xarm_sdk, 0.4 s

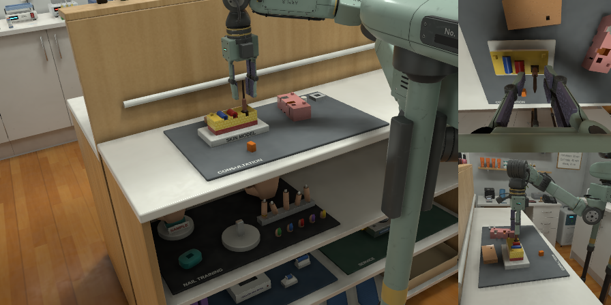R 681 236 133, -1 0 -100, 15 -99 0, 35. Base. Camera -405 555 525, 87 -21 -45, -28 -96 -8
arm.set_servo_cartesian([681.0, 235.6, 132.9, -179.8, 0.3, 8.5])
arm.set_gripper_position(250)
base.move(0.0, 0.0, 0.0)

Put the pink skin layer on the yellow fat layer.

arm.set_servo_cartesian([699.6, 189.9, 204.5, -179.8, 0.2, 6.8])
arm.set_gripper_position(625)
base.move(0.0, 0.1, 0.0)
